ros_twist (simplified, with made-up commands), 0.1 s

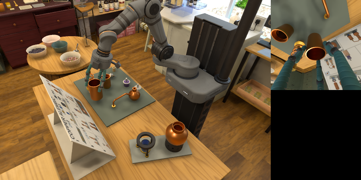R 565 -189 977, 30 -11 -95, -13 98 -16, 74. Base. Camera 827 571 1641, -43 -61 -67, -83 56 1

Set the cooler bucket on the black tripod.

twist: {linear: {x: -0.013, y: 0.120, z: 0.176}, angular: {x: 0.01, y: 0.01, z: 0.25}}
gripper: {position: 0.034}
cmd_vel: {linear: {x: 0.000, y: 0.000}, angular: {z: 0.00}}
